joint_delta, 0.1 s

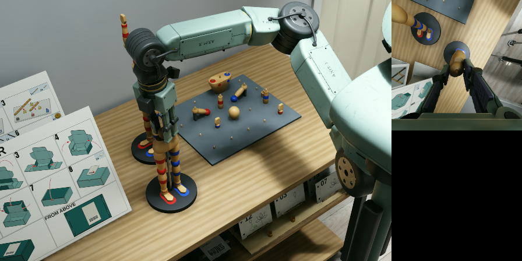R joints 18 115 -81 97 -67 101 151, 629 261 236, 4 -10 -99, -93 -36 0, 30. Torso joints 603. Base. Camera -206 700 1058, 63 -40 -66, -57 -82 -5

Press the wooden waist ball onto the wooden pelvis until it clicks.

R500499502498503500499528 B500500500
